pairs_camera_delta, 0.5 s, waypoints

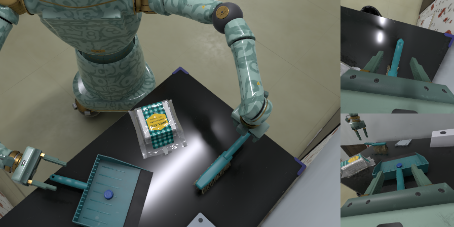R -357 197 1015, 94 33 10, -25 85 -46, 70. L 254 59 1073, 10 35 93, 71 63 -31, 70. Camera 1097, 1 -47 -88

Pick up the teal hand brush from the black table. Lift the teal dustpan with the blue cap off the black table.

R: position x=+22 y=+32 z=+52 | L: position x=+1 y=+39 z=+69 rotation rx=-1.8 ry=-1.7 rz=+0.9
